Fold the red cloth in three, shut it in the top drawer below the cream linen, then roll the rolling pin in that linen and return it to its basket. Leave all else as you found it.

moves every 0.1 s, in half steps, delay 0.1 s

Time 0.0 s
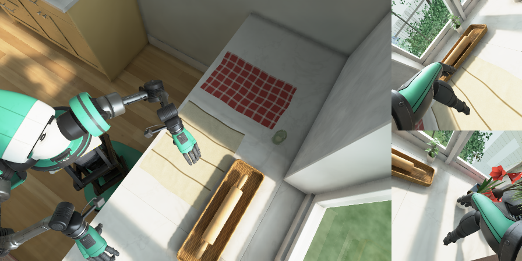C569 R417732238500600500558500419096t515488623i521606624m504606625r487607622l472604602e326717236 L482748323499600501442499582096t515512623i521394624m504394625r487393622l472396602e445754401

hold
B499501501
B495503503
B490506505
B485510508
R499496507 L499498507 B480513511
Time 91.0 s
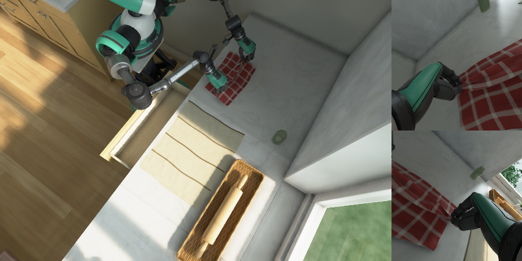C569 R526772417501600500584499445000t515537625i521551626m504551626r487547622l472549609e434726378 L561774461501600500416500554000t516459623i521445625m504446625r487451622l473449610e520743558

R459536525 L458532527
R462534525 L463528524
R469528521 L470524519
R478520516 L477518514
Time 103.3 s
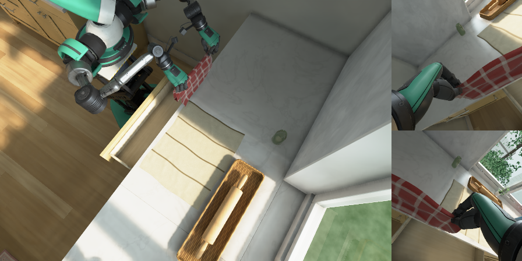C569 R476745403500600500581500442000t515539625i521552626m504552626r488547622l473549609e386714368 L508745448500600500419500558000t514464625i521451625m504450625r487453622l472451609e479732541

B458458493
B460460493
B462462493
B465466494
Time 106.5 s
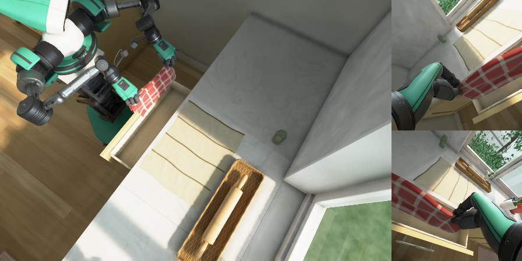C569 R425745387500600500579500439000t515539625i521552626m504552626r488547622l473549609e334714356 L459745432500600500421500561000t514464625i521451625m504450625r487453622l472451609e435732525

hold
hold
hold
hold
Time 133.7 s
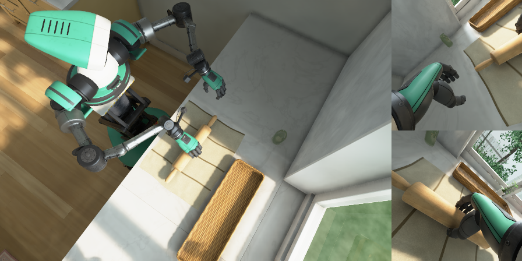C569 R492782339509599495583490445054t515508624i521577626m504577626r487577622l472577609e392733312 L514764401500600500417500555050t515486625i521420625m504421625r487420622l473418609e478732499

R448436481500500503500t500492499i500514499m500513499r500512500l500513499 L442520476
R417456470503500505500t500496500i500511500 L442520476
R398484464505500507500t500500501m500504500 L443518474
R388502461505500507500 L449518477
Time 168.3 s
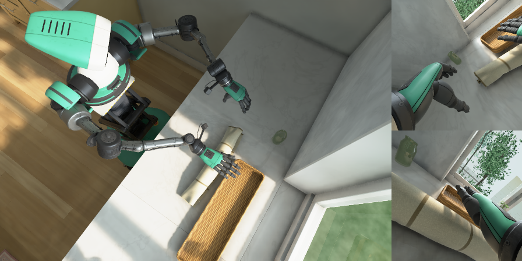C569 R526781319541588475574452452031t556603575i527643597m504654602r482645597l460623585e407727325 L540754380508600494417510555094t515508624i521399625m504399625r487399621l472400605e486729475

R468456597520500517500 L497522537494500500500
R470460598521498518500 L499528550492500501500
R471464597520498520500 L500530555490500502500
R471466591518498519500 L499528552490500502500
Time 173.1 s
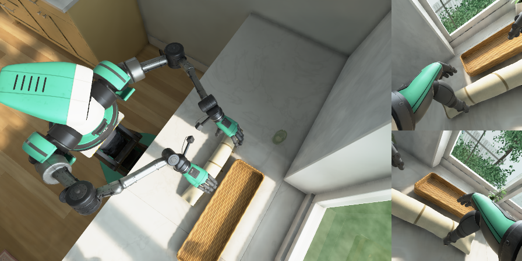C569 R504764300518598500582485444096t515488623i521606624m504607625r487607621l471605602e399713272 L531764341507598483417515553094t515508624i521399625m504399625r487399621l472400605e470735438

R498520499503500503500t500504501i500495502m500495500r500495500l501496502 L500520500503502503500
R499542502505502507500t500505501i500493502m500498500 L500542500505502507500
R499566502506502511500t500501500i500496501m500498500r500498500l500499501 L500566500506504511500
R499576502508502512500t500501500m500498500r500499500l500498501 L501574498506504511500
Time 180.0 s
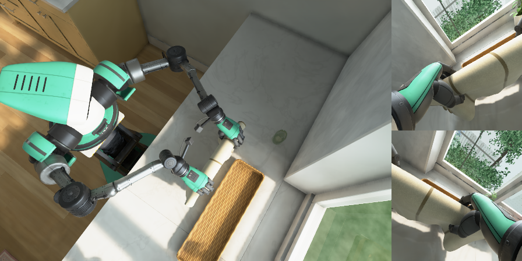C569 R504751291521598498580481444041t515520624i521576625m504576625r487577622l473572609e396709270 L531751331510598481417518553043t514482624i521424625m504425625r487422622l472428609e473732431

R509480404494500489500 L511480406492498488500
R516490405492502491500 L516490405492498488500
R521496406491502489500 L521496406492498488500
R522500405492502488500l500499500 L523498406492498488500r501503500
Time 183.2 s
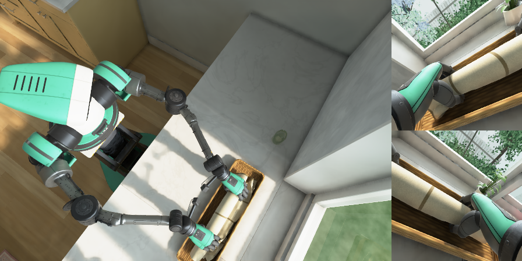C569 R510784241522598497580480444038t516522624i521575625m504575625r487576622l473571609e395731263 L537784282511597481418520553041t514481624i521424626m504425625r488422621l472429609e472742380

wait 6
R496478502 L497476503
R495454503 L495454506500498500500
R489426506 L489426509l501501500
R478418513502498501500 L480416514
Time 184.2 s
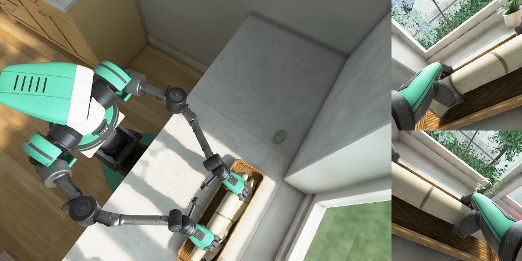C569 R510779241522598497580480444038t516522624i521575625m504575625r487576622l473571609e394730262 L537779282511597481417520553041t514481624i521424625m504425625r488422621l472429609e472741381

R459426525503498503500 L458426527502498501500m500508498e516470543
R440448538 L439448540505498504500e517476563
R425476549503498505500e437462463 L425476549503500505500e519490570
R421494554505498507500 L423498552505500507500e513500570
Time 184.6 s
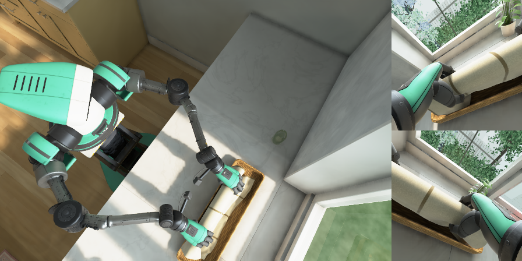C569 R503767246521598498581481444038t516522624i521575625m504575625r487576622l473571609e387722257 L530767286511598482417519552041t514481624i521424625m504425625r488422621l473430609e475735389

R421516554506500508500 L423518552503500508500e510508565
R426530552506500508500 L424532551505502510500
R430542547505498510500 L428544546506502508500
R435546544503498508500 L433548543505500507500
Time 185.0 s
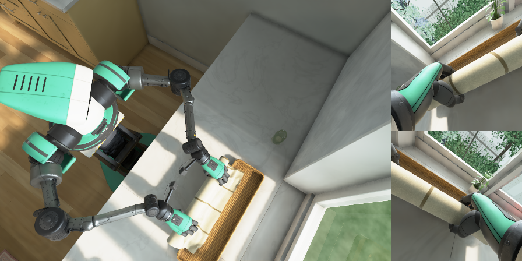C569 R486771257517599501582487444039t516522624i521575625m504575625r487576622l473571609e375718251 L513771298506599484416513553041t514481624i521424625m504425625r488422621l473430609e477737402

R443548541503498505500 L440550538505500507500
R450546536503498505500 L447546533
R459538528 L455540527502500504500
R466532524503500503500 L463534521502500504500e499506520
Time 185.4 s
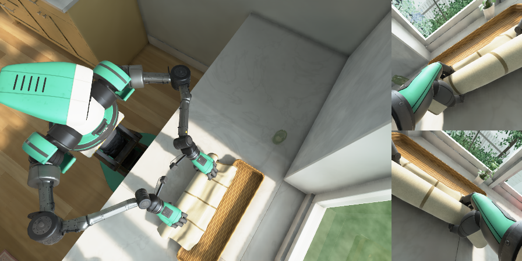C569 R476779263514599502582490444039t516522624i521576625m504575625r487576622l473571609e368720247 L503779304503599486416510553041t514481624i521424625m504425625r488422621l473430609e477741411

R473524519 L473528516
R480516514 L480518511
R489508509r501497500 L486510507
hold
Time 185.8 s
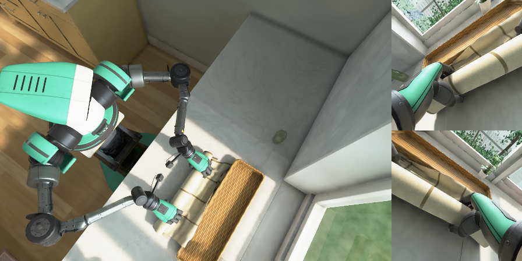C569 R470785267513599504582492444038t516522624i521575625m504575625r487576621l473571609e365722246 L497785308502599487416509553041t514481624i520424625m504425625r488422621l473430609e477742414

hold
Rr500496499
hold
hold
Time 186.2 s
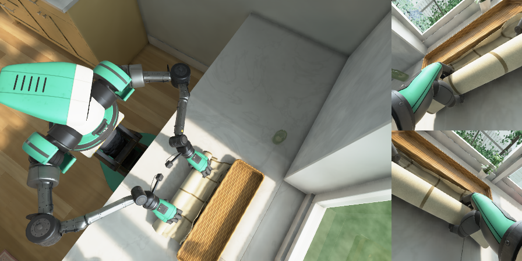C569 R470786267513599504582492444038t515522624i521575625m504575625r487575622l473571609e365723246 L497786308502599487416508553041t514481624i520424625m504425625r488422621l473430609e476743415

hold
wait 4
Rt501520495i500487498m500496499r500499500l500502500 L497498500500502500500t503478496i500512498m500506499r500501500l499497501
Rt500502501i500501501m500507501r500508501l499512500 L497496500t502496501i500499501m500494501r500493501l499489501
R500494500t500482502i500515501m500518501r500518501l499521498 Lt501516502i501484501m500485501r500484501l500480499
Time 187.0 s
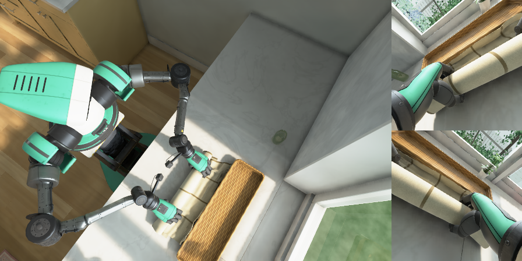C569 R470786267513599504582492444039t515522624i521576625m504575625r487576622l473573609e365722246 L497786308501599487416508554041t514480624i520423626m504425625r488422621l472427610e476743415

Rt500475501i500520500m500521500r500518500l500522496 L498494499t501523500i501480500m500480500r500482500l500480497
R500494500t500475498i500519498r500514499l501512497 Lt501524498i501482498m500483499r500488499l501487497
R497494500t500488498i500509499 L500494503t500512498i500493499m500491499l500493497
R497482500t500497499i500502500 L500480503t500503499l500496498
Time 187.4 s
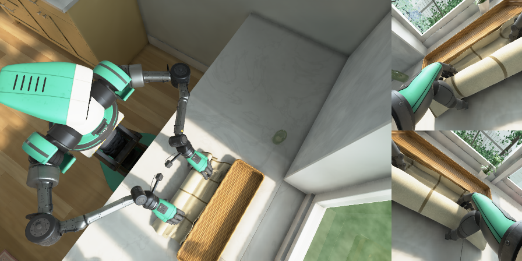C569 R470785268513599504583492444086t515496624i521598625m504596625r487596622l472596606e365722246 L497785308501599487416508554086t515504624i521402625m504404626r488403622l472405607e477742415

R496464499t500501500l500501500 L500460506
R493438499 L501432511
R496418502498498499500i500499500l500502499e487466502 L503414521
R517422517489500491500e508464512 L514412542503500500500
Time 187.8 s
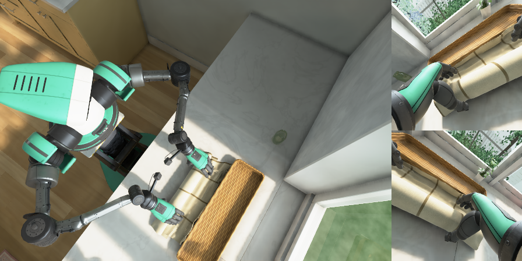C569 R469776267513599504583491444087t515495624i521598626m504597625r487598622l472597606e363720246 L497776310501599487416508554087t515504624i521402626m504402625r488403621l473405607e477740416

R539440534480502483500 L525422562505500497500
R557474547476502479500 L538444581507500495500e489478565
R567488548474502478500 L546452588505500494500e482476569
R564504548476502479500 L546464588505500494500
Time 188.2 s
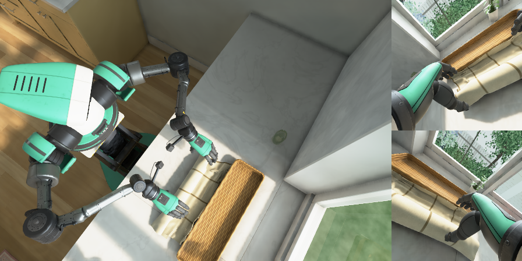C569 R478766273524597491580475446087t515496624i521597625m504597625r487598622l473595607e369714249 L503761323504599490417509554087t515504624i521402626m504402625r488403621l473405607e475734424

R557506544477500477500 L540470582504500495500
R551504536480500480500 L533474569505500497500
R542502528485500484500 L528476556505500497500
R531502522489502488500 L523482541
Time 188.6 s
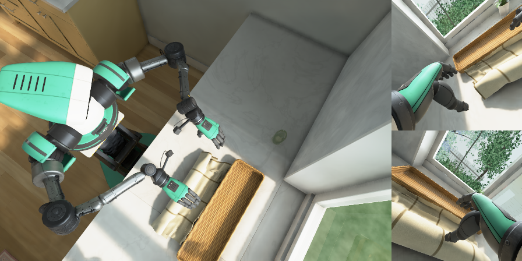C569 R488766281536591478576458450087t515496624i521597625m504597625r487598622l473595607e382715256 L510756337507599493417510555087t515504624i521402626m504402625r488403621l473405607e471732437

R521502516492502491500 L516488530501498498500
L507494517
L500496506501500498500
hold
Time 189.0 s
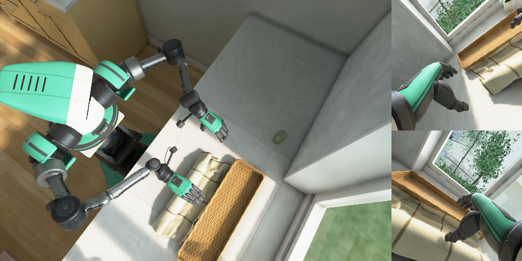C569 R493767284541587473572451452087t515496624i521597625m504597625r487598622l473595607e387716259 L513754344508599494417510554087t515504624i521402626m504402625r488403621l473405607e469732441

hold
L500500500
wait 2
L502502501
R500498500
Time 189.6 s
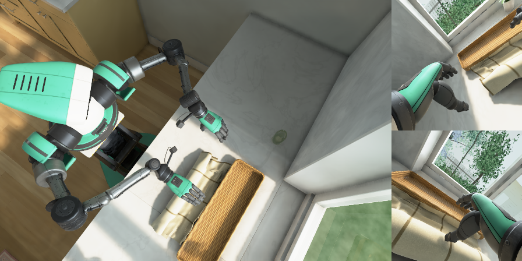C569 R493767284541587473572451452087t515496624i521597625m504597625r487598622l473595607e387716259 L513753344508599495417510555087t515504624i521402626m504402625r488403621l473405607e469732441

hold
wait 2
Rt505503501i501503499m500501500
Rt533523501i501513496m500510500r500503499
Rt555550488i504532485m500528496r499515497l497506497
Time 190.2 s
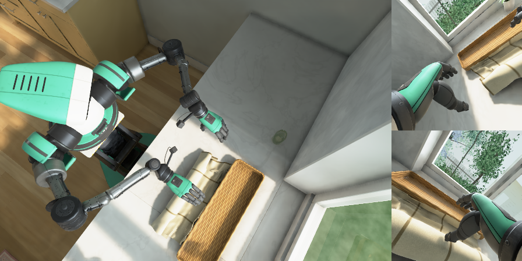C569 R493766284541587473572451452087t516496624i521598625m504597625r487598622l473595607e387716259 L513754344508599495417510555087t515504624i521402626m504402625r488403621l473405607e469732441

Rt550573468i505538477m500540488r497527491l493514492
Rt515580454i504527480m501541479r496535484l489524483
Rt485561461m501523485r497525485l490524480
Rt483532479i501506494m501511491l494513488
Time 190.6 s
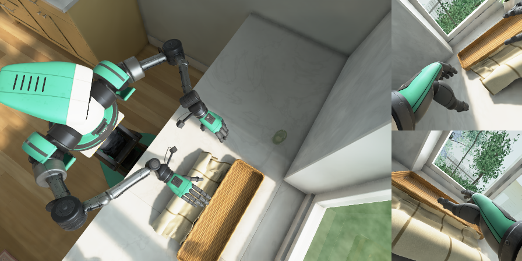C569 R493766284541587473572451452054t577570596i526637604m504640614r485627613l467608600e387716259 L513754344508599495417510555087t515504624i521402626m504402625r488403621l473405607e469732441

Rt492511491i501504495m500505495r499508492l498504495
Rt494504498m500504496r499507493l499502497
R500510500
R501530498
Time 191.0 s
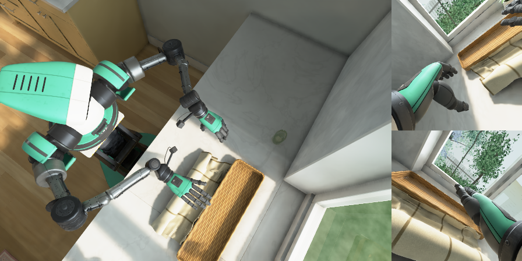C569 R493766284541587473572451452030t560602574i527643597m505652603r483643600l461621587e387716259 L513754344508599495417510555087t515504624i521402626m504402625r488403621l473405607e469732441

R504556498
R507578495
R505588494
R503582497
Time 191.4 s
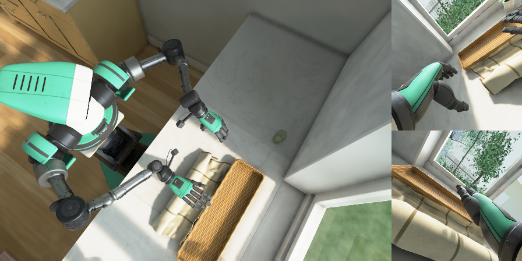C569 R494774284541587473572451452030t556604574i527643596m505653602r482645598l460623585e389721260 L513754344508599495417510555087t515504624i521402626m504402625r488403621l473405607e469732441

R501564498
R500546500498500499500
R495528503
R485514511
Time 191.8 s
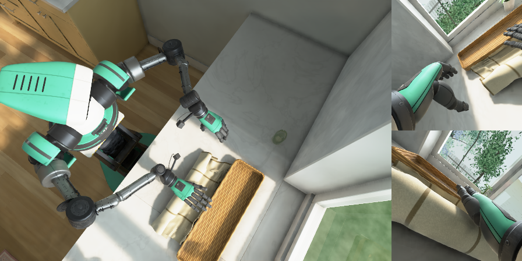C569 R495790283541587473572450452030t556604574i527643596m505653602r482645598l460623585e392728260 L513754344508599495417510555087t515504624i521402626m504402625r488403621l473405607e469732441

R472508520
R459508528
R450508533
R444510536
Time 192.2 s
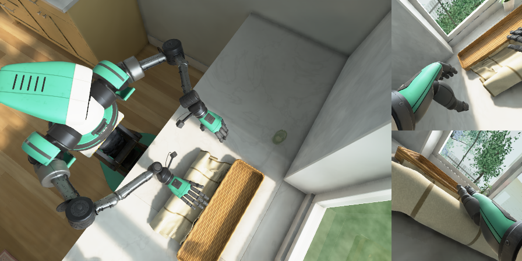C569 R490791286542587473572450452029t555604574i527643596m505653602r482645598l460623585e391728260 L513754344509599494417510555087t515504624i521402626m504402625r488403621l473405607e469732441

R440512538
R439512540
R439510540
R439510540t500500501
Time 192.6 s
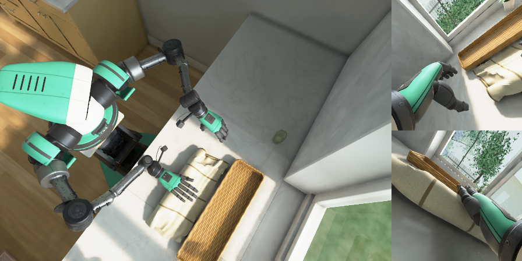C569 R478792294542587473572450452029t556604574i527643596m505653602r482645598l460623585e389728258 L513754344508599494417510555087t515504624i521402626m504402625r488403621l473405607e469732441

R437510538
R439510540e507496504
R439508540t500499503e517478514
R439508540e526462528
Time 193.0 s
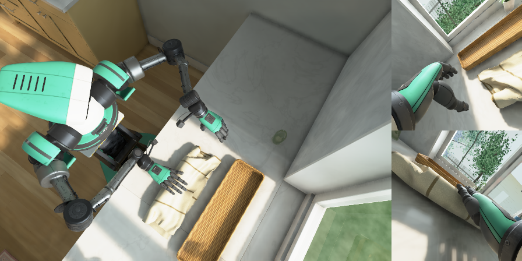C569 R466793302543586473572449452029t556605573i527643596m505653602r482645598l460623585e390728258 L513754344508599494417510555087t515504624i521402626m504402625r488403621l473405607e469732441

R439508540499500504500t500498503e531452538
R439506540t500498503e533454542
R442506537t498499502l500498502e533460545 Le499496502
R450506530t499501500l500496504e525472535
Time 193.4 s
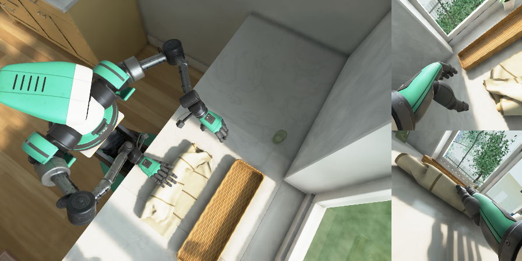C569 R454794310543586473572449453030t557603575i527643596m505653602r482645598l460626582e395720265 L513754344508599495417510555087t515504624i521402626m504402625r488403621l473405607e469732441

R459504525t499501499l500496505
R467506519i499499503r500498502
R478506513t500501499i499498504
Ri499497505r500496504l500501499
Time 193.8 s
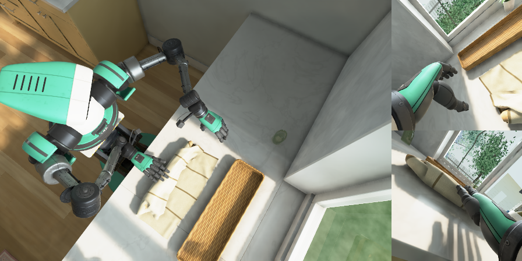C569 R446794315543586472572449453032t555604575i527646594m505654601r482647594l460622586e399717271 L513754344509599495417510555087t515504624i521402626m504402625r488403621l473405607e469731441

Ri499497504r500496505
Rm499498502r500495506
Rt501500500m499498503
Ri500497504r500495506
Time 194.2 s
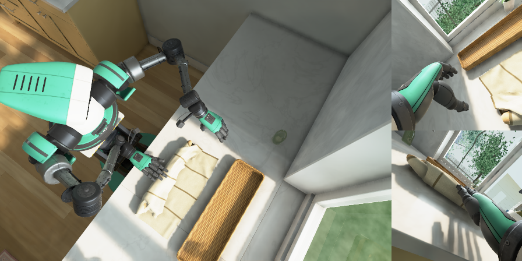C569 R445794316543586472572449453032t556604574i527646594m505654600r483647595l460623585e400718271 L513754344509599495417510555087t515504624i521402626m504402625r488403621l473405607e469731441

Rt501500500i500496504r500494507
Rm500497503
Rt499500500i499496504
Ri499494506r499494507
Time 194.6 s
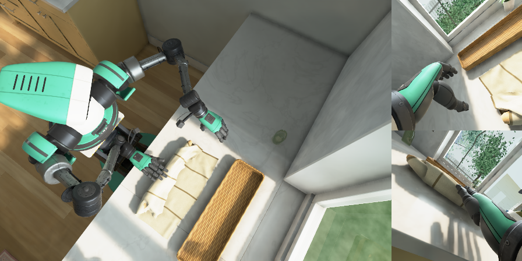C569 R445793316543586472572448453031t557603574i527645595m504654601r483646596l460623585e400718271 L513754344509599494417510555087t515504624i521402626m504402625r488403621l473405607e469731441

Rm500498503r499493507
Rr499493507
Ri499494506
Rm500498502r500494507
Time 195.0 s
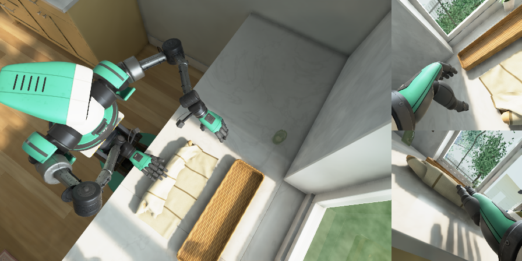C569 R445793316543585472571448453030t556604574i526644596m504653602r482645597l460623585e400718271 L513754344509599494417510555087t515504624i521402626m504402625r488403621l473405607e469731441

Ri500495506m500499501r500494507
Ri500496505m500498501
Ri500495506r500493507
hold
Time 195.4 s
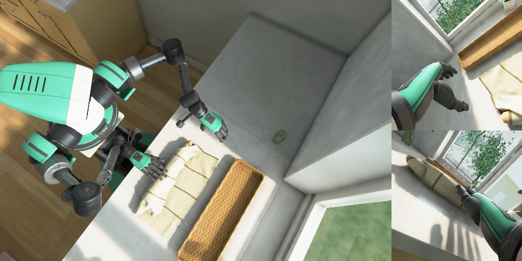C569 R445793316544585471571448453030t556604574i526644596m504653602r482646597l460623585e400718271 L513754344509599495417510555087t515504624i521402626m504402625r488403621l473405607e469731441

Ri500494506
R497510500i500494506m500499501
Rr501493507
Rm500500501
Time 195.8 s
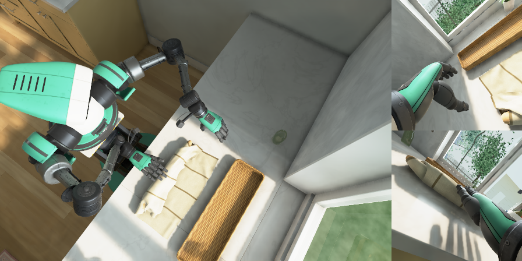C569 R445793316544585471571448453030t556604574i526643596m504652602r482645597l460623585e400718271 L513754344509599494417510555087t515504624i521402626m504402625r488403621l473405607e469731441

Ri501494507
Rr501493508
Rm500500499
hold
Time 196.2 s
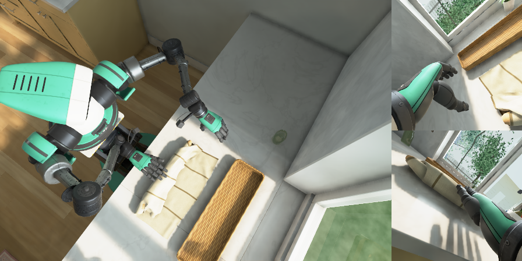C569 R445793316544585471571448453030t556604574i527644596m504653603r482645597l460623585e400718271 L513754344509599495417510555087t515504624i521402626m504402625r488403621l473405607e469731441

hold
hold
hold
hold
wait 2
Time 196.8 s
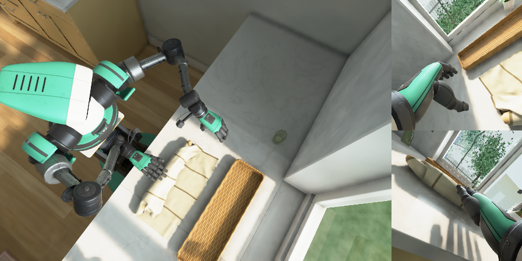C569 R445793316544585471571448453030t556604574i527644597m504653601r482645597l460623585e400718271 L513754344509599495417510555087t515504624i521402626m504402625r488403621l473405607e469731441

hold
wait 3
Ri500493507r501492508
hold
hold
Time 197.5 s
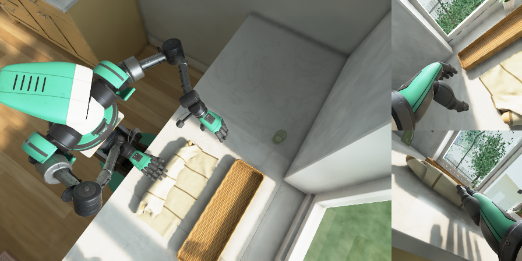C569 R445793316544585471571448453030t556604574i527644597m504653601r482645597l460623585e400718271 L513754344509599495417510555087t515504624i521402626m504402625r488403621l473405607e469731441

R507510495
R516510488
R531508477
R546508469
